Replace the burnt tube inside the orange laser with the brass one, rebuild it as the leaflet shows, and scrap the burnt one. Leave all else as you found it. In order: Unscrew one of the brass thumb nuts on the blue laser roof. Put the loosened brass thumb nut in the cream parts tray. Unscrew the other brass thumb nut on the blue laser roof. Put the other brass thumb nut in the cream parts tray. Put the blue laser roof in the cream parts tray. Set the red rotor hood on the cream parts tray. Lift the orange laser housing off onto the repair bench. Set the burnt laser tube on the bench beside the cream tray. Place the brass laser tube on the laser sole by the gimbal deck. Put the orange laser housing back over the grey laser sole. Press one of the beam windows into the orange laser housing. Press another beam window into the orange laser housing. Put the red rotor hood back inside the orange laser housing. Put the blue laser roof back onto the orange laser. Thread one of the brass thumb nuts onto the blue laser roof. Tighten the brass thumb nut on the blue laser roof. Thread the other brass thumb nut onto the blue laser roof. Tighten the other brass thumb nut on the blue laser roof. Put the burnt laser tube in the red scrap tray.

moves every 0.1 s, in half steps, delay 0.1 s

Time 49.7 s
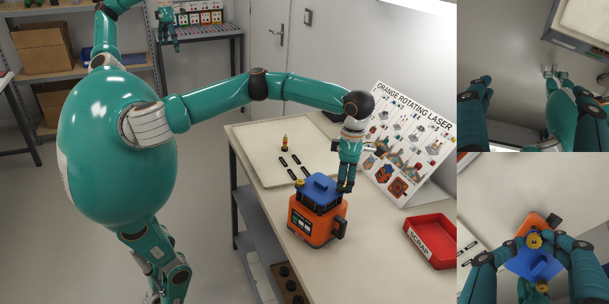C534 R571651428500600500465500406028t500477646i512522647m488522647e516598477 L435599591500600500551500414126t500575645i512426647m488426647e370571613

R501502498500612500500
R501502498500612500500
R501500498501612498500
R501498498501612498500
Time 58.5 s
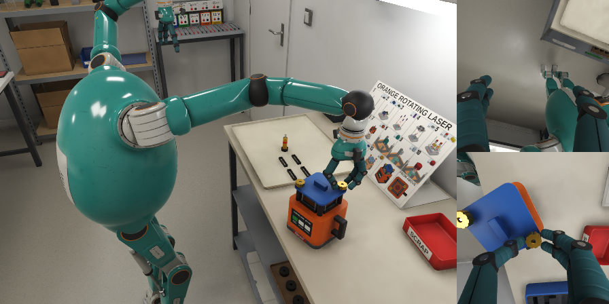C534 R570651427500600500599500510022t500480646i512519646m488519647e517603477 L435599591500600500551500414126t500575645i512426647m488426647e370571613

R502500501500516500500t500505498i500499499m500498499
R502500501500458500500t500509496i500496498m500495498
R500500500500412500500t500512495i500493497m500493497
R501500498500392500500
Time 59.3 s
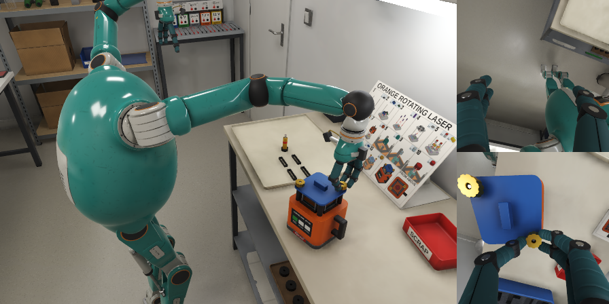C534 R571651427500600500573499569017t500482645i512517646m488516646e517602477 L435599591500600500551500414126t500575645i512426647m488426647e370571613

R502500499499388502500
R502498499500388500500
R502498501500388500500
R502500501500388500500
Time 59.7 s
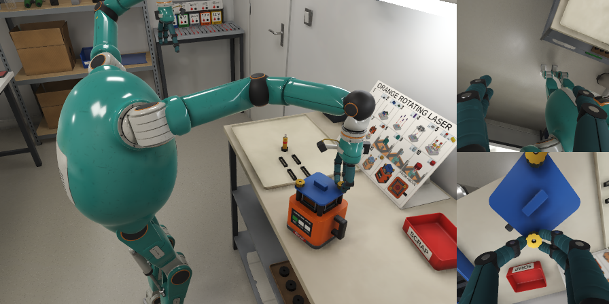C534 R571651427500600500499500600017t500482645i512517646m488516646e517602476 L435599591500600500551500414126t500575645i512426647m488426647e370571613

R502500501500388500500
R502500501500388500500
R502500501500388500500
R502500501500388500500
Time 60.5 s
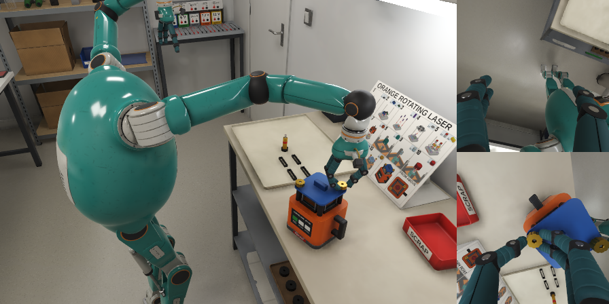C534 R571651427500600501401500490017t500483645i512518646m488516646e517600477 L435599591500600500551500414126t500575645i512426647m488426647e370571613

R500500500500388500500
R501500498500388500500e498486499
R500500500500388500500
R500500500500388500500
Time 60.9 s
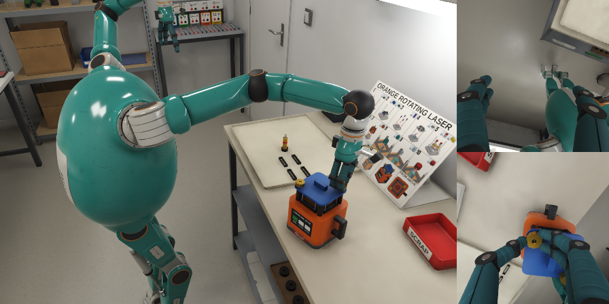C534 R571651428500600500440500420017t500483645i512517646m488516646e516598477 L435599591500600500551500414126t500575645i512426647m488426647e370571613

R501500498500388500500
R501500498500388500500
R501500498500396500500t500507498i500494498m500494498
R502500499500434500500t500503499i500498499m500498499
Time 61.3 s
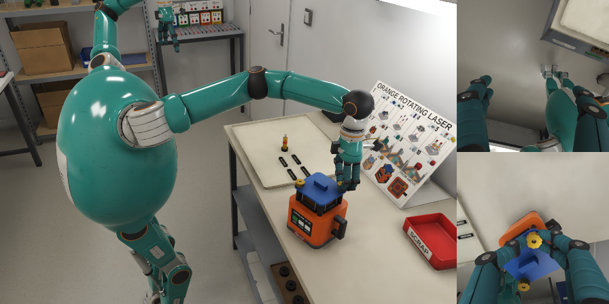C534 R570651428500600500519500402017t500483645i512517646m488516646e516597477 L435599591500600500551500414126t500575645i512426647m488426647e370571613

R502500499500474500500t500499500i500501500m500501500
R502500501t500498499i500503500m500503500
Rt500498499i500504500m500504500
Rt500498500i500504500
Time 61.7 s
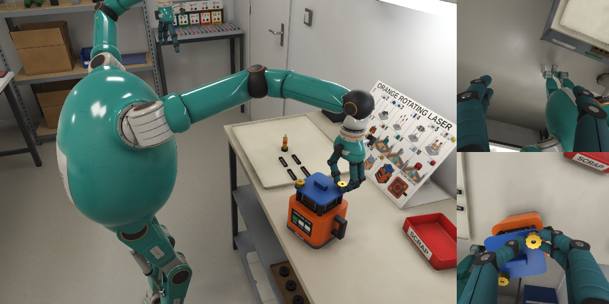C534 R571651427500600500547500412020t500480646i512518646m488518647e516596477 L435599591500600500551500414126t500575645i512426647m488426647e370571613

Rt500498500
hold
Rm500502500
R500500500t500499500
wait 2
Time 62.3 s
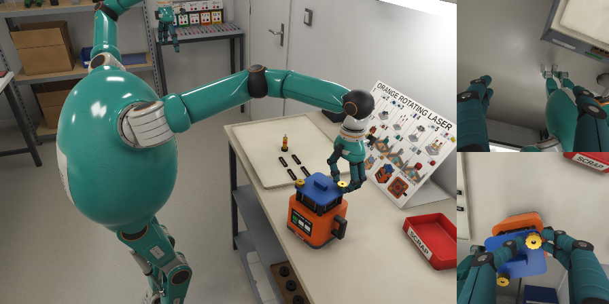C534 R571651428500600500547500412027t500478645i512521646m488522647e516596477 L435599591500600500551500414126t500575645i512426647m488426647e370571613

R500500500500546500500
R502500501500592500500
R502500501500610500500
R502500501500612500500
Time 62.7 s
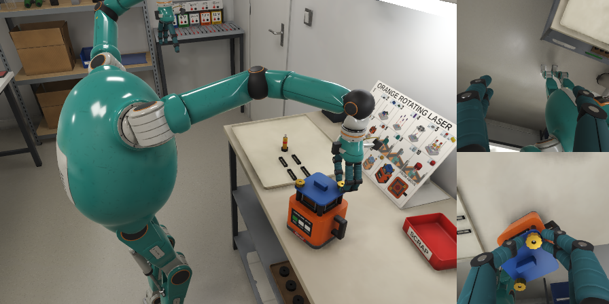C534 R571651428500600500506500400027t500477645i512521646m488522647e516597477 L435599591500600500551500414126t500575645i512426647m488426647e370571613

R502500501501612498500
R502500499501612498500
R501500498500612500500
R501500498500612500500
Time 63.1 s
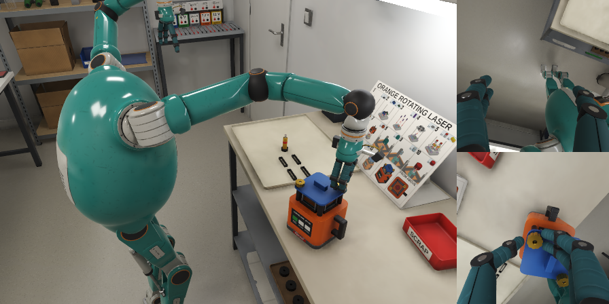C534 R571651427500600501430501429027t500477645i512521646m488522647e516598477 L435599591500600500551500414126t500575645i512426647m488426647e370571613

R501500498500612500500
R501500498500612500500
R501500498500612500500
R501500498500612500500
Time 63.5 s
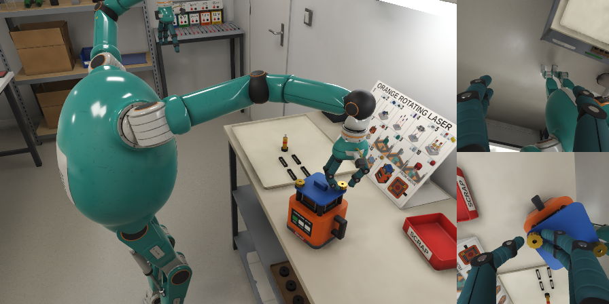C534 R571651427500600500400500503027t500477645i512521646m488522647e517600476 L435599591500600500551500414126t500575645i512426647m488426647e370571613

R499500498500612500500
R499500498500612500500
R498500499500612500500
R498500499500612500500
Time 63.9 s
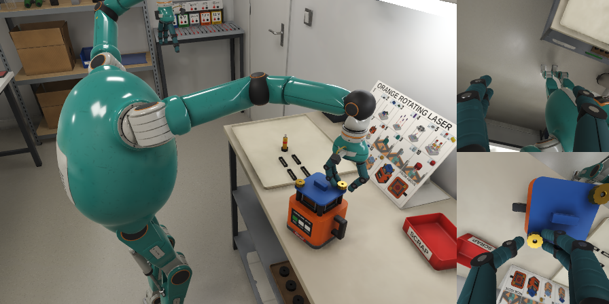C534 R571651427500600500435500576027t500477645i512521646m488522647e517601476 L435599591500600500551500414126t500575645i512426647m488426647e370571613

R498500499500610500500
R498500499500610500500
R499500502500612500500
R499500502500612500500
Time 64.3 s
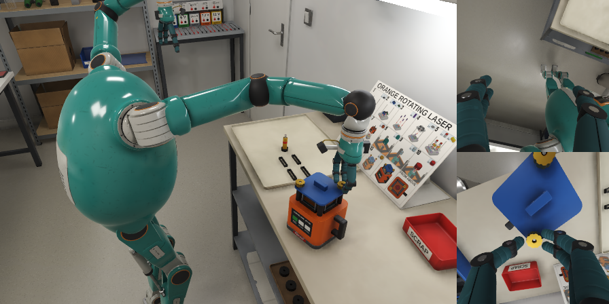C534 R571651427500600500512500599027t500477645i512521646m488522647e517602476 L435599591500600500551500414126t500575645i512426647m488426647e370571613

R498500499500612500500
R498500499500612500500
R498500501500612500500
R499500502498612499500t500504500i500497500m500496500
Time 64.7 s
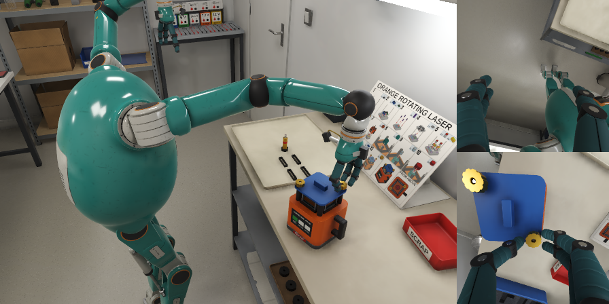C534 R571651427500600501581500558027t500477645i512521646m488522647e517603476 L435599591500600500551500414126t500575645i512426647m488426647e370571613

R499500502498612499500i500496500m500495500
R499500502501604498500t500504500
R499500502501566498500t500499500i500496500m500495500
R502500501500516500500t500502500i500499500m500499500
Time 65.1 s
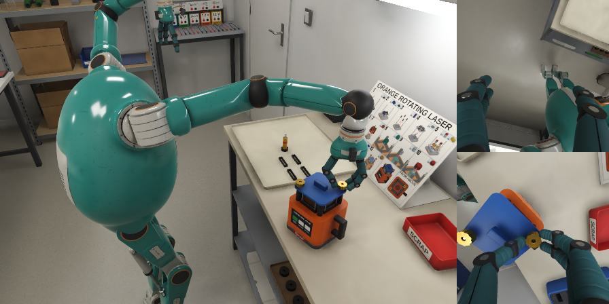C534 R570651427500600500599500485021t500480645i512518646m488518647e517603477 L435599591500600500551500414126t500575645i512426647m488426647e370571613

R502500501500458500500t500505498i500498499m500497499
R501500498500412500500t500506498i500498499
R501500498500392500500t500506498e500490500
R501500498499390502500t500507498i500496499m500496499
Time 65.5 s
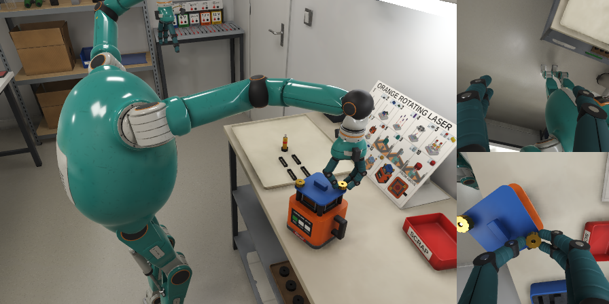C534 R570651427500600500597500524019t500481645i512517646m488516646e517603477 L435599591500600500551500414126t500575645i512426647m488426647e370571613

R502500499499388502500t500508498i500495499m500495498
R502500499500388500500t500508497i500494498m500494498
R502500499500388500500t500509497i500494498m500493498
R502500499500388500500t500510497i500493498m500493498
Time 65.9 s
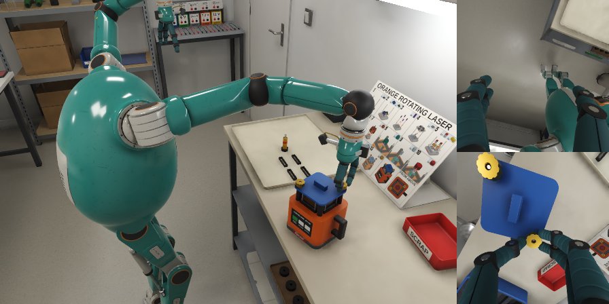C534 R571651427500600500548500588017t500482645i512517646m488516646e517602477 L435599591500600500551500414126t500575645i512426647m488426647e370571613

R502500499500388500500
R502500499500388500500
R504500501499388502500
R504500501499388502500
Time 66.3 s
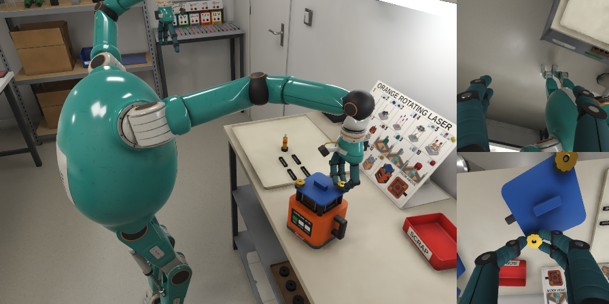C534 R571651427500600500468500595017t500483645i512517646m488516646e517601477 L435599591500600500551500414126t500575645i512426647m488426647e370571613

R502500501500388500500
R502500501500388500500
R502500501500388500500
R502500501500388500500
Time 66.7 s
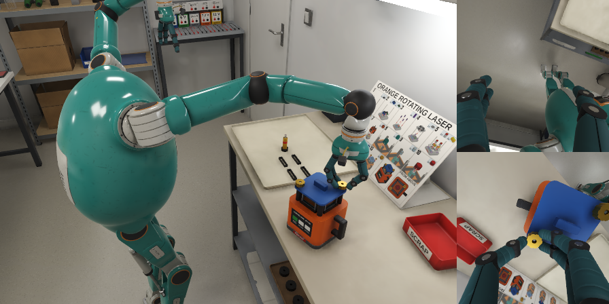C534 R571650427500600500409500540017t500483645i512517646m488516646e517600476 L435599591500600500551500414126t500575645i512426647m488426647e370571613

R502500501500388500500
R501500502500388500500
R500500500500388500500
R500500500500388500500
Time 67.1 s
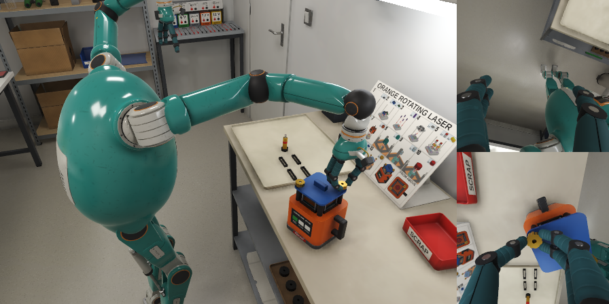C534 R571650427500600500408500460016t500483645i512517646m488516646e517599476 L435599591500600500551500414126t500575645i512426647m488426647e370571613

R500500500500388500500
R500500500500388500500
R500500500500388500500
R500500500500388500500
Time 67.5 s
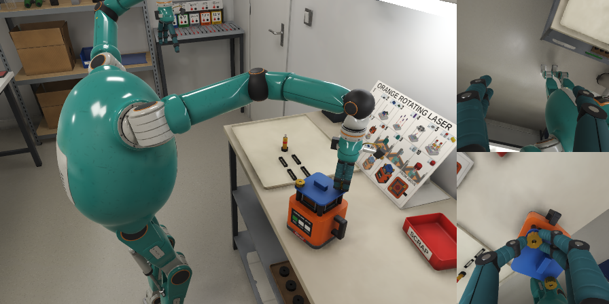C534 R571650428500600500468500405017t500483645i512517646m488516646e516598477 L435599591500600500551500414126t500575645i512426647m488426647e370571613

R500500500500388500500
R501500498500396500500t500507497i500494498m500494498
R501500498500434500500t500502499i500498499m500498499
Rt500499500i500501500m500501500
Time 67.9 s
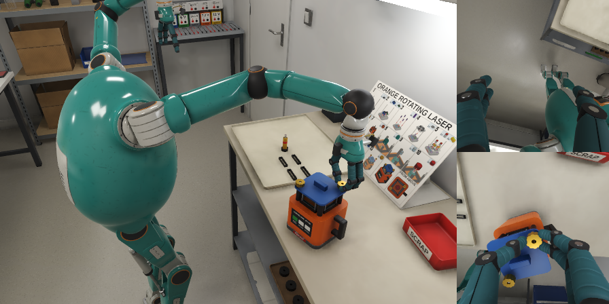C534 R570650427500600500542500409017t500482645i512516646m488516646e516597477 L435599591500600500551500414126t500575645i512426647m488426647e370571613

R502500501500496500500t500498500i500503500m500503500
Rt500498500i500504500m500504500
Rt500497500i500504500m500504500
Rm500503500
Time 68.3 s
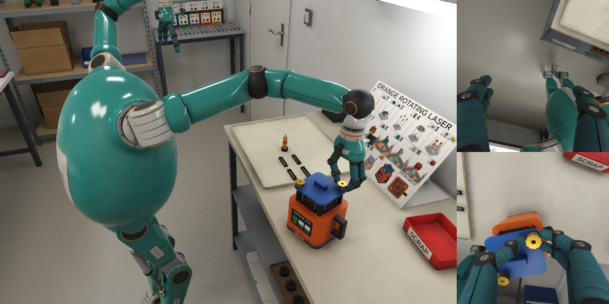C534 R571650428500600500547500412023t500480646i512519646m488519646e516596477 L435599591500600500551500414126t500575645i512426647m488426647e370571613

hold
hold
hold
R500500500500546500500
R502500501500592500500
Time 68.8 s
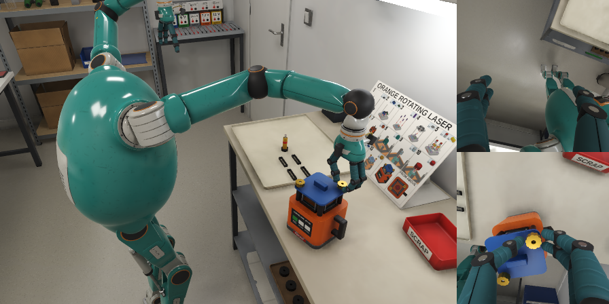C534 R571650428500600500543500410027t500478646i512521646m488521647e516596477 L435599591500600500551500414126t500575645i512426647m488426647e370571613

R502502501500610500500
R502500501500612500500
R502500501500612500500
R501500498500612500500
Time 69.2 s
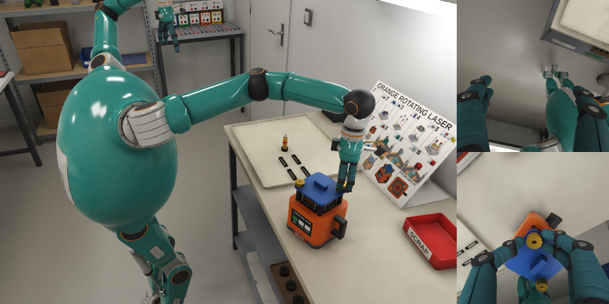C534 R571650428500600500464500407027t500477646i512521646m488522647e516598477 L435599591500600500551500414126t500575645i512426647m488426647e370571613

R501500498500612500500
R501500498498612499500
R501500498498610499500
R501500498501610498500
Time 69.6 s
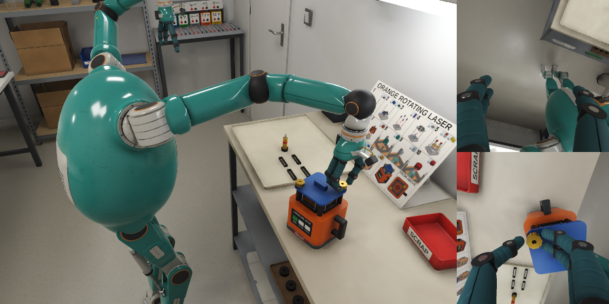C534 R571650427500600500407500463027t500477646i512521646m488522647e517600476 L435599591500600500551500414126t500575645i512426647m488426647e370571613

R501500498501612498500
R501500498500612500500
R500500500500612500500
R498500499500612500500
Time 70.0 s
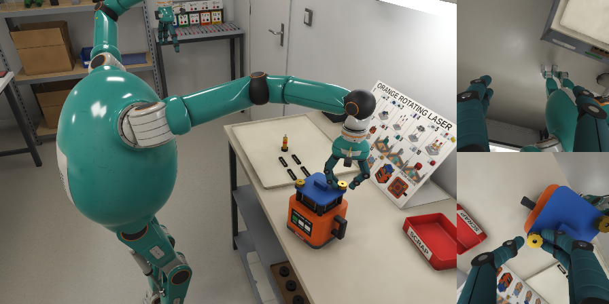C534 R571650427500600500410500543027t500477646i512521646m488522647e517601476 L435599591500600500551500414126t500575645i512426647m488426647e370571613

R498500499500612500500
R499500498500612500500
R498500499500612500500
R498500499500612500500
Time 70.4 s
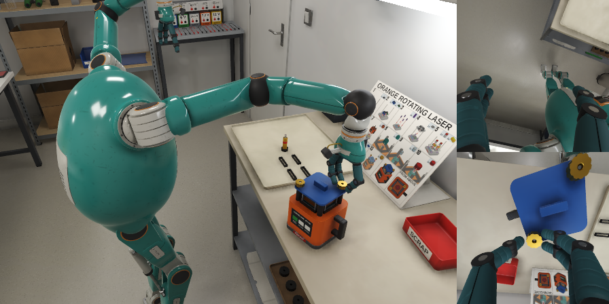C534 R571650427500600500471500596027t500477646i512521646m488522647e517602476 L435599591500600500551500414126t500575645i512426647m488426647e370571613

R500500500500612500500
R500500500500612500500
R498500501500612500500
R498500501498612499500e496496505
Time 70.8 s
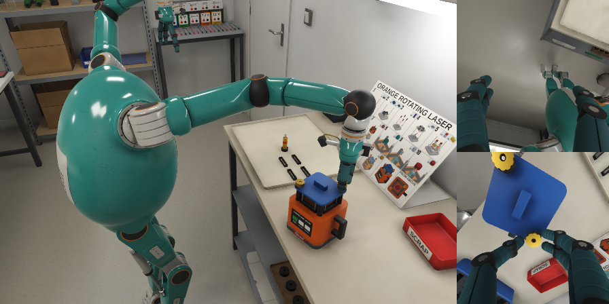C534 R571650427500600501551500586027t500477646i512521646m488522647e517603476 L435599591500600500551500414126t500575645i512426647m488426647e370571613

R498500501498612499500
R499500502501612498500t500505500i500497500m500496500
R499502502501612498500i500496500m500495500
R499500502500604500500t500505500i500496500
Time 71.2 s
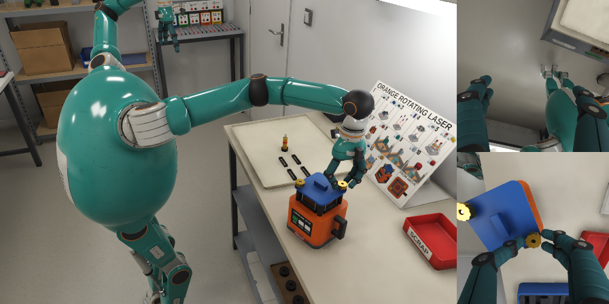C534 R570650427500600500598500520024t500479646i512520646m488520647e517602477 L435599591500600500551500414126t500575645i512426647m488426647e370571613

R502500501500564500500t500500499i500496500m500496500
R502500501500516500500t500503499i500499500m500499500
R500500500500458500500t500507497i500498499m500497498
R500500500500412500500t500512496i500496498m500494497
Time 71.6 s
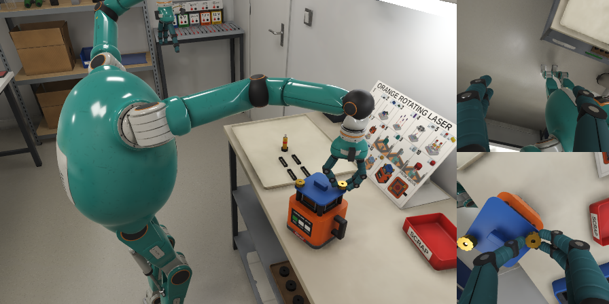C534 R570650427500600500599500487019t500480646i512517646m488517647e517603477 L435599591500600500551500414126t500575645i512426647m488426647e370571613

R501500498500392500500t500512496i500494498
R502498499500390500500m500494498
R502498499500388500500
R502498499500388500500m500493498
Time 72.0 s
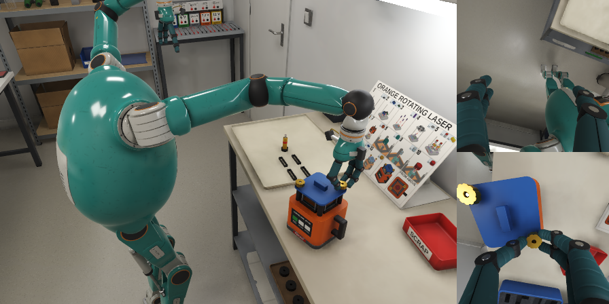C534 R570651427500600500579500561016t500483645i512517646m488516646e517603477 L435599591500600500551500414126t500575645i512426647m488426647e370571613

R502498499500388500500i500494498
R504498499500388500500
R504498501500388500500
R504500501500388500500
